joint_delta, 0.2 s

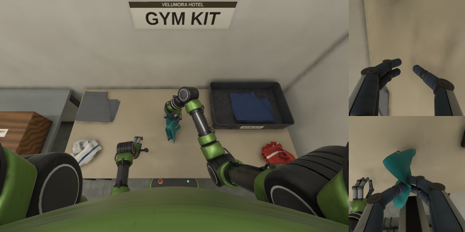R joints -22 7 98 39 -92 120, 451 7 246, -10 0 -99, 0 -100 0, 0, tips 0 -8 143, 12 7 145, -12 9 146. L joints 6 -25 96 3 -70 -10, 367 227 72, 67 -7 -74, -74 1 -67, 24, tips 0 21 145, 12 -20 146, -12 -20 146. Torso joints 844. Base. Head 0 64. Camera 94 1 1028, 44 0 -90, 0 -100 0

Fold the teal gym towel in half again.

R500496484500516489500t500528482i500480489m500477488 L500500500500500500499t500500500i500500500m500500500
